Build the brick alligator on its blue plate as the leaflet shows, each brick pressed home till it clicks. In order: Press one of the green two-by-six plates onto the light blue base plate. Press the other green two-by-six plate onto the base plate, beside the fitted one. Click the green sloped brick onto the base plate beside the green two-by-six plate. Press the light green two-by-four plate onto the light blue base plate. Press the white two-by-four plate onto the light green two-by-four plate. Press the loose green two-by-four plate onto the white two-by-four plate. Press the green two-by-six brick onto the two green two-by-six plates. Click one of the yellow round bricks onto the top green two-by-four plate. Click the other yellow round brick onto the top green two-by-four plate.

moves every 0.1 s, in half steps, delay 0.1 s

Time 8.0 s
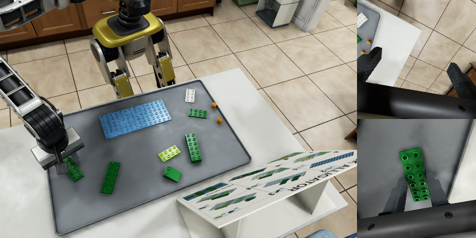C553 R435674334500600500424500435033e387595382 L571598450500600500581500559110e590564516

R500502500500500500467
R500500500
hold
hold
R500498500
R500488500
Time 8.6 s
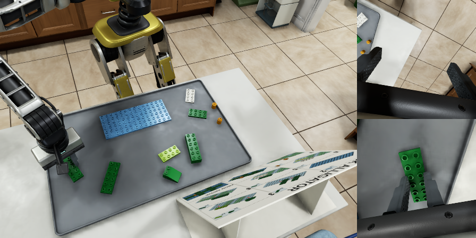C553 R435674334500600500424500435025e387595382 L571598450500600500581500559110e590564516

R502476504
R516468521500504500500
R534464541500510500500
R550468559500514500500
R557478571500514500500
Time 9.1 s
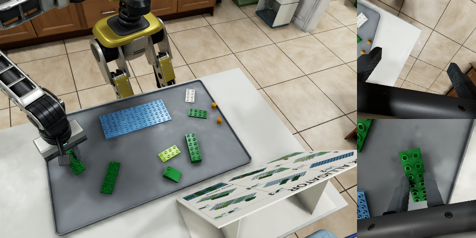C553 R439668339500600500422500437025e386594384 L571598450500600500581500559110e590564516

R562486576500516500500
R564490576500516500500
R564494578502516500500e526492481 Le500502500
R562498576502516500500e532490477
R562502574500516500500e538494474
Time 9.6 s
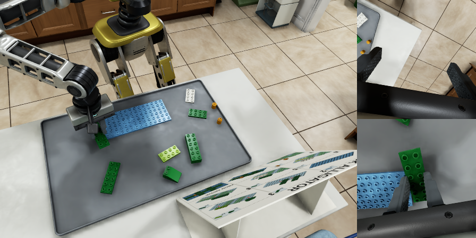C553 R455664359500600500414500449025e389593381 L571598450500600500581500559110e590564516

R559508572500516500500e545498471
R550512561502514500500e544502474
R539514546502510498500e536502482
R523518530500506498500
R511514513
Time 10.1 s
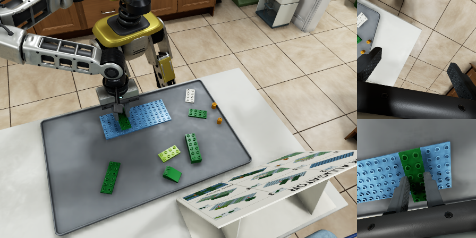C553 R469666376500600500408500460025e400592375 L571598450500600500581500559110e590564516

R504508504
hold
hold
hold
R500502500
R500506500
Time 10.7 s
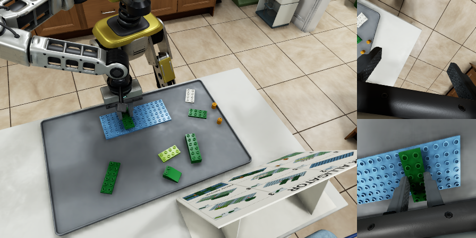C553 R471668378500600500408500461025e401593374 L571598450500600500581500559110e590564516

R500510500
R500510500
R500510500
R500510498
R500510500
